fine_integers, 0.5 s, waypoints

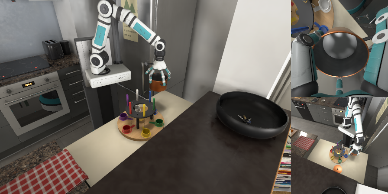R 357 356 267, 0 0 -100, -9 100 0, 132, tips 0 -74 147, 112 -36 130, 45 61 147, -43 59 147, -110 -36 131. Base. Camera 1253 -240 809, -73 40 -55, 47 88 0
35745,35628,26655,1469,-31368,-40,13238,0,-7406,14714,11155,-3604,12954,4474,6093,14661,-4281,5904,14668,-10959,-3569,13060,0,0,0

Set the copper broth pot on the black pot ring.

42420,23192,34582,-4377,-31103,42,11757,0,-4713,14677,11142,-3625,12968,2847,3889,14756,-2758,3789,14632,-11199,-3692,12848,-21,-14,0
